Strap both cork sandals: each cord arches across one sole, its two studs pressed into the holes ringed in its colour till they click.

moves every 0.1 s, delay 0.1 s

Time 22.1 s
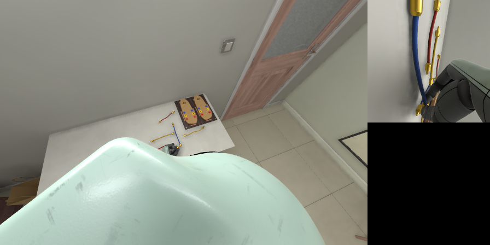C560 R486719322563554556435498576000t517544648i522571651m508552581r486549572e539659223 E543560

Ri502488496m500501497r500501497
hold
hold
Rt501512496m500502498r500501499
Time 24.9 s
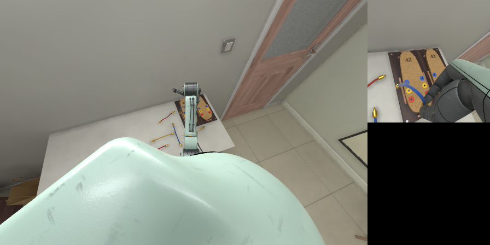C560 R508677381476595478551532580000t520543648i521570650m508554575r486551568e508656288 E543560

R516499530498529511500
R512501520500530512500
R508502511503531513500
R506503506506530512500
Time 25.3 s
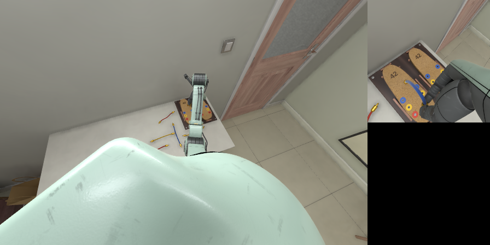C560 R513677393452587492574546550000t520543648i521570650m508554575r486551568e513649301 E543560

R505505503507530511500
R504506502508531512500
R503507502508531512500
R503509502507530513500
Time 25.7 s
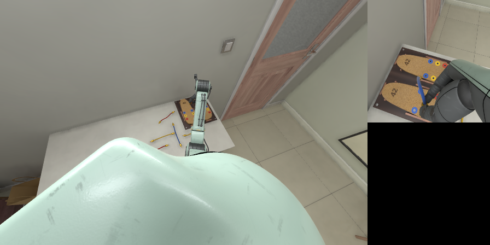C560 R515678397441576527580556519000t520543648i521570650m508554575r486551568e514653295 E543560

R502512502506529514500
R498518502506527511500t502522492i504479492
R491526502505523505500t502524491i504476491
R482535501502515497500
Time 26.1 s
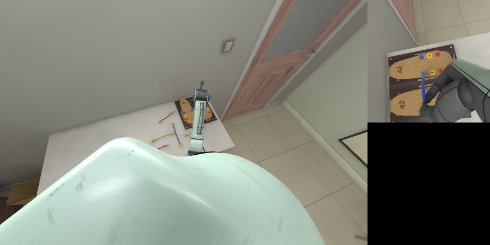C560 R515684399447562558571570492000t520543648i522570650m508554575r486551568e513657286 E543560

R472542499499507488500t502522492i504478492
R469542499497502480500t502519493i503481492
R473534499496500475500t502522492i504478491
R480523500496500471500t503524491i505476490
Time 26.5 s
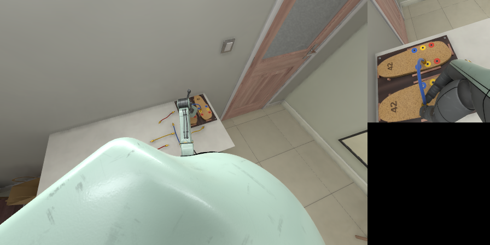C560 R504702399467572561583553483000t520543648i521570650m508554575r486551568e505659281 E543560

R485516500495500469500
R489509500495500472500i502476490
R493505500497500478500t506522492i496476490
R496502500498500485500t507521493
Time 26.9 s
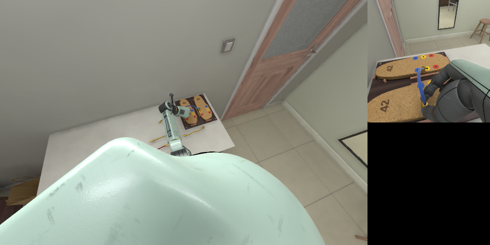C560 R500709399501583556598512481000t514545647i527569651m508554575r486551568e495656286 E543560

Rt508516495i501480492
Rt506510498i502486496r500501499
Ri502487496
hold
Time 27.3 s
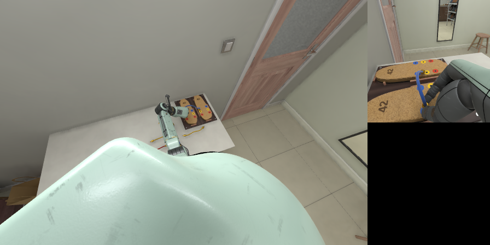C560 R499710399508583555598502481001t515542649i522569651m508554575r486552567e492655289 E543560

hold
hold
hold
hold
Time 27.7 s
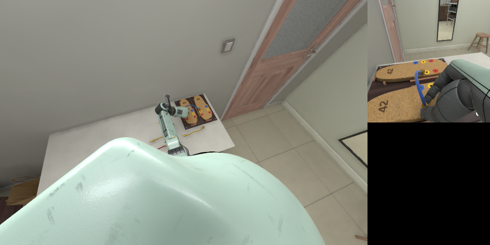C560 R500710399508583555598503481001t517542649i521569651m508554575r486552567e492655289 E543560

R502502501499500499500t503514496i502486495r500500501
R503505502t503515495i502485495
R503506502
R501505501
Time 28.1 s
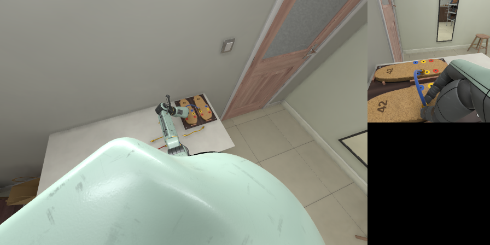C560 R500711399509584554598502481001t517542649i521569651m508554575r486552567e492654290 E543560

R500505499
R500506499
R501507500t503517494i503482493
R501506500t503520494i504479492
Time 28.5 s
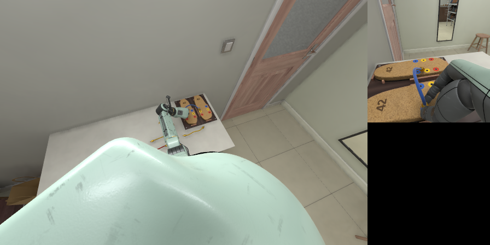C560 R500713400509583555598502481001t517542649i521569651m508554575r486552568e492654291 E543560

Rt503523492i504476490
Rt504526491i505474489
Rt504529489i505472487
Rt505530488i506470486
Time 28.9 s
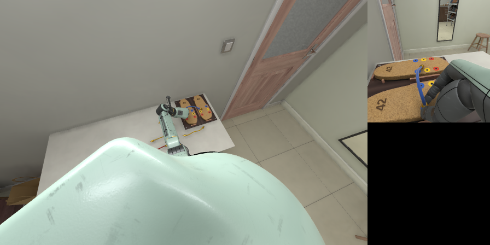C560 R500713400509583555598502481000t517542649i521568650m508554575r486552568e492654291 E543560

hold
hold
hold
hold
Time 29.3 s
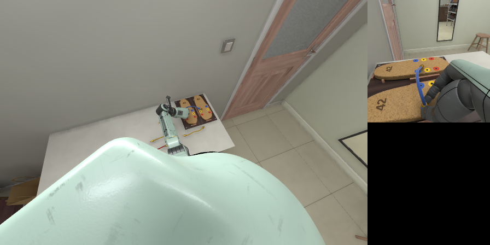C560 R500713400509583555598502481000t517542648i522568650m508554575r486552568e492654291 E543560

R500507500
R500511500
R500513500
R500514500
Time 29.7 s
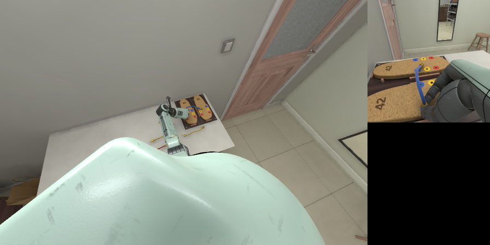C560 R500715400509583555598502481000t517543648i522568650m508554575r486552568e492654291 E543560

hold
hold
hold
R500505501t503515496i502485495
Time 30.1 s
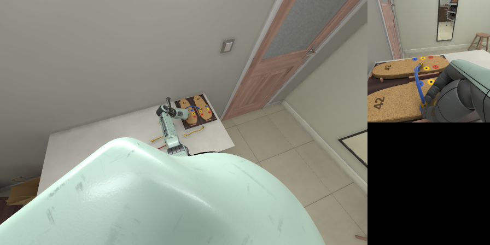C560 R500716400509583555598502481000t516544648i522568650m508554575r486552568e491654292 E543560

R500501500t501500500i500499500
R500501500t500499500i500501500
R500500498499499499500t500501500i500499500
R498492487498498498500t500501500
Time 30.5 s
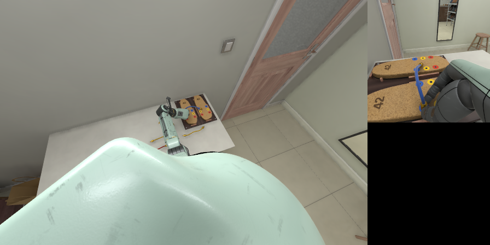C560 R501715399509583554598502481001t516542648i522569651m508554575r486552568e492654290 E543560

R498484479497495497500i500499500
R509483489494489492500t502496500i500505499m500498503r500498503
R523486504490484488500t503492500i499509499m500500505r500497507
R528491513487481486500t503489500i499511500m500499509r500497508
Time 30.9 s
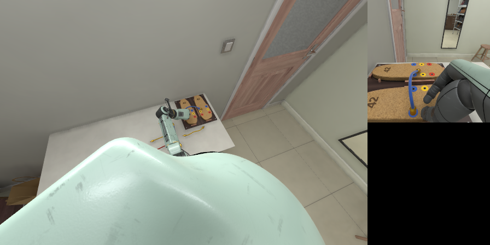C560 R503709394510587549599492494002t517541648i522570650m508553577r486551569e494658284 E543560

R528495514486480486500i499508500m500500506r500499507
R524495512487481485500t501496500r500499505
R520494510487481485500m499500503
R517495509486480485500r500500502
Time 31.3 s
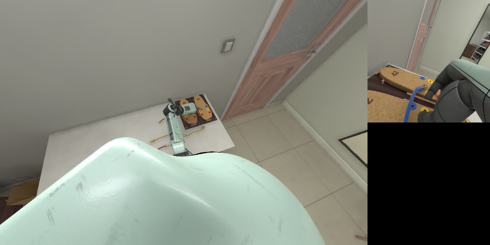C560 R515707399518593534592473527016t519532648i521580650m508553584r486548578e498658283 E543560

R516496509486481485500m500500503
R515497509486481485500m500500503
R514497509486481485500
R512497508485482485500m500500502
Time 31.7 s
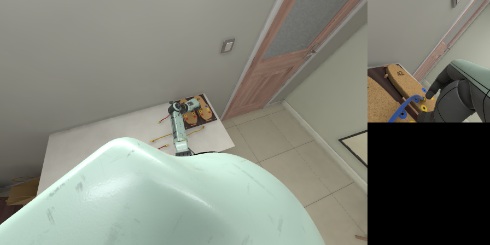C560 R522705402531593520572463559016t519531648i521581650m508553588r486549580e500658285 E543560

R511498507485482484500
R511498507485482484500
R511498506485483485500
R510499506485484485500
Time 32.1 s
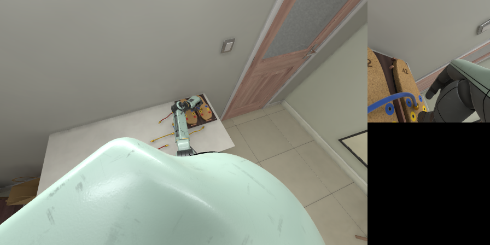C560 R529704405549586509543467584016t519531648i521581650m508553589r486549580e502657287 E543560

R509500505485484485500
R508499504488487488500
R506499503491491491500
R503500502495495495500
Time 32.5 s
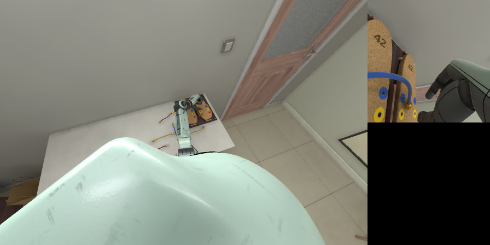C560 R533703407565576504518479596016t519531648i521581650m508553589r486549580e503656289 E543560

hold
hold
hold
R499510502500500501500
R499520504500499502500
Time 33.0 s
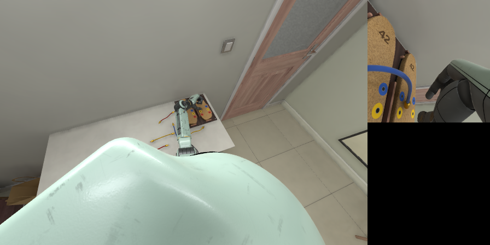C560 R534703407567574504515482597016t519531648i521581650m508553589r486549580e503656289 E543560

R500522504500499502500
R500518503
R501513502
R502509501
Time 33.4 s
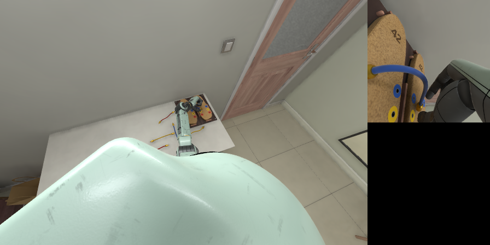C560 R533712409565576504514482597016t519531648i521581650m508553589r486549580e503654292 E543560

hold
hold
Rt500501500
Rt500504500i500496500
hold
